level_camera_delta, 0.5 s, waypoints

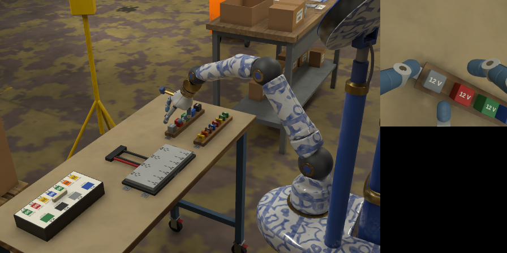R -109 938 1698, -46 85 27, 52 0 86, 61, tips 0 -39 147, 33 20 147, -33 19 147. Base. Camera 1023, -2 50 86, 100 3 0

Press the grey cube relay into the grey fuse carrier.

R510518510500500500501t500500500i501500500m499500500
